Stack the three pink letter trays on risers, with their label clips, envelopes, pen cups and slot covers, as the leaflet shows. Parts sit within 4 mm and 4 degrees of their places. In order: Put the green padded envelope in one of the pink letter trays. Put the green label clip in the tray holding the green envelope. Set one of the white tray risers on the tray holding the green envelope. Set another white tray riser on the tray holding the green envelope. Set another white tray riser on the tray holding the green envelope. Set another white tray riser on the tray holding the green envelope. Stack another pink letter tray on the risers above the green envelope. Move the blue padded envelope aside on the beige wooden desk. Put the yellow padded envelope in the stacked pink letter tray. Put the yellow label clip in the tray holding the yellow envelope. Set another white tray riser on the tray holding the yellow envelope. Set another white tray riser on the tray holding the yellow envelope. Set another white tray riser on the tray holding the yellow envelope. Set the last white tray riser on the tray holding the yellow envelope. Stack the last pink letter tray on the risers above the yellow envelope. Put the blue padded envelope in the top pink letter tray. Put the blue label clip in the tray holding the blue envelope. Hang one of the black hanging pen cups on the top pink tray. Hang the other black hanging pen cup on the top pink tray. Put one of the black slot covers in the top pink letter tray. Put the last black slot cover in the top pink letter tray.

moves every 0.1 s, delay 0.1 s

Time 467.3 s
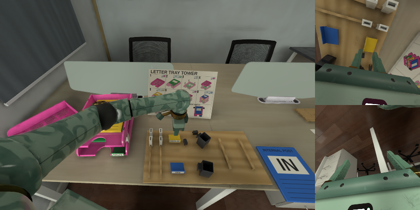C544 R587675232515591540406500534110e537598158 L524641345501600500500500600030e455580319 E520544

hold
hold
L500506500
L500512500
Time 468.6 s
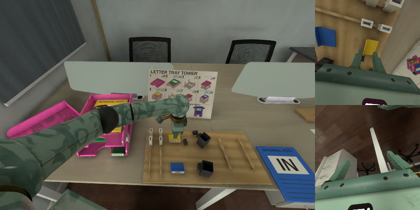C544 R587675232515591540406500534110e537598158 L524647345501600500500500600030e456583317 E520544

L500499500e505517488
Le506518486
Le507517486
L500500500501500501500e508515486
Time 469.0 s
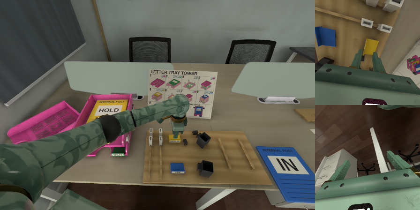C544 R587675232515591540406500534110e537598158 L524647345501600499500501600030e458589313 E520544

Le506510491
hold
hold
hold
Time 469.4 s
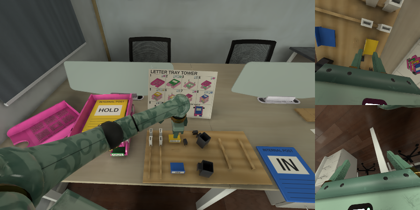C544 R587675232515591540406500534110e537598158 L524647345500600500500500600030e460593309 E520544

L502508497500501500500
L504516493
L503521494500501500500
L501521497
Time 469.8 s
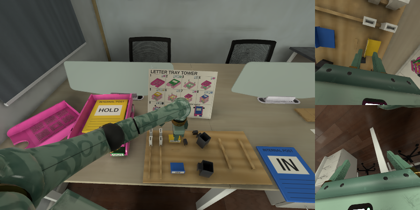C544 R587675232515591540406500534110e537598158 L525652343500600500501500600030e461594308 E520544

L500519499
L500515500
L500508500
hold
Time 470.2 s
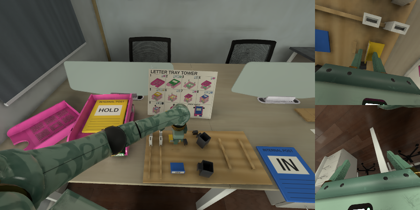C544 R587675232515591540406500534110e537598158 L525659343500600500502500600030e462596306 E520544

hold
hold
hold
L500500500500500500470
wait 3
